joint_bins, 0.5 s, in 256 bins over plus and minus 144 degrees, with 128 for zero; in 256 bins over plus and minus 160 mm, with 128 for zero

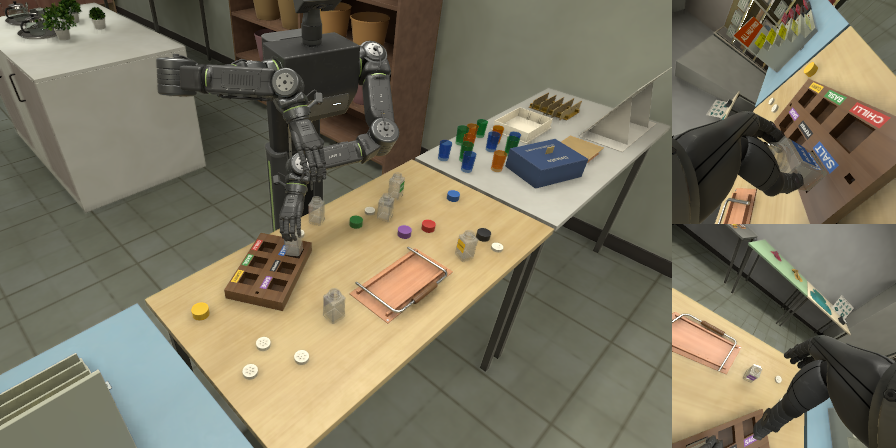R joints 129 60 -115 116 -100 69 -122, 516 -240 372, 0 0 -100, 100 0 0, 81, tips 13 -10 103, 18 89 104, 3 90 105, -11 90 102, -24 88 86. L joints 59 -14 -93 78 19 -67 53, 417 -264 98, 19 2 -98, -68 73 -12, 38, tips 12 -14 104, 17 -64 105, 3 -64 105, -11 -64 102, -23 -60 92. Torso joints 774. Base. Camera 1406 -689 970, -68 40 -61, 49 87 2

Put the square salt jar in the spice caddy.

128 128 128 128 128 128 128 255 128 128 128 128 128 128 128 128 128 128 128 128 128 128 128 129 128 130 122 138 132 123 73 128 128 128 128 128 128 128 128 128 128 128 128 128 128 128 128 128 128 128
